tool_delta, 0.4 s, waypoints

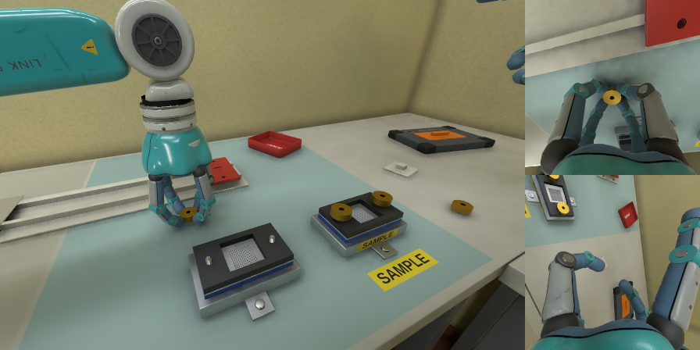R 301 24 301, -56 64 53, 50 -24 83, 31, tips 0 -23 112, 96 0 108, 0 22 111, -95 0 110. L -108 207 268, 0 100 0, 54 0 84, 22, tips 0 17 124, 18 0 123, 0 -19 124, -18 0 123. Base. Head -6 29. Camera 221, 0 48 88, 100 0 0

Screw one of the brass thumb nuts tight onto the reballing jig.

R500500500500500500501t500500500i500500500m500501500r498500498 L498499481500500493484t500495497i494500497m500509496r506500498 B500500500
